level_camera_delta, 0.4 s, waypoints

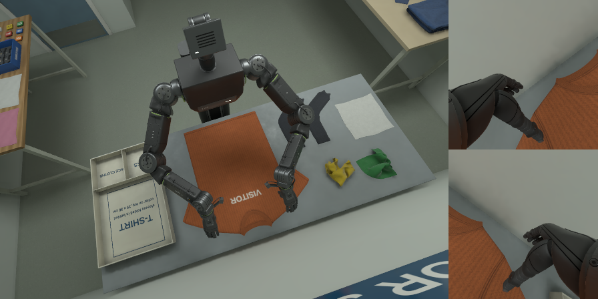R -119 1054 3, 0 100 0, 22 0 -98, 81, tips 13 -10 103, 18 89 104, 3 90 105, -11 90 102, -24 88 86. L 226 1053 111, 0 100 0, -38 0 92, 81, tips 13 10 103, 18 -89 104, 3 -90 105, -11 -90 102, -24 -88 86. Base. Camera 1187, -6 93 35, 100 7 0

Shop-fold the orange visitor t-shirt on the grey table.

R502507497500501500495t500508501i500492501m500492500r500492500l500494503 L501507497500499500495t500492501i500508501m500509500r500509500l500506503
